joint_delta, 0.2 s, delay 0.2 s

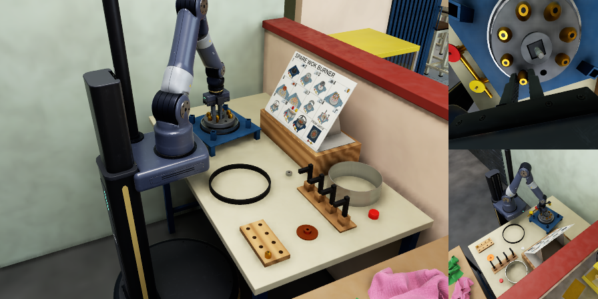R joints -37 37 109 0 34 127, 346 215 129, 0 0 -100, 100 1 0, 19. Torso joints 583. Base. Camera -369 -1248 965, 39 76 -53, 88 -47 -2

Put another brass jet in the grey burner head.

R500519501500480500481 B500500500
